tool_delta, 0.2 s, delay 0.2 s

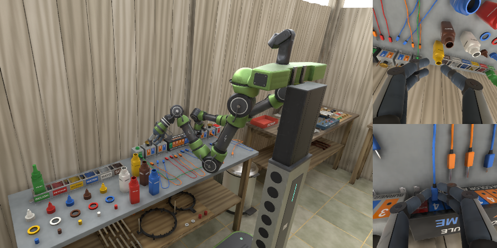R 125 852 1779, -15 99 -4, -71 -14 -69, 9, tips 0 -14 144, 12 13 146, -12 12 146. L -156 631 1239, -37 90 25, -61 -3 -79, 22, tips 0 20 145, 12 -19 147, -12 -19 147. Base. Camera 902, 2 38 93, 100 -5 0

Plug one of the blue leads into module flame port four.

R502500500500500500508t500496500i500504500m500504500 L500500500500500500501t500500500i500500500m500500500
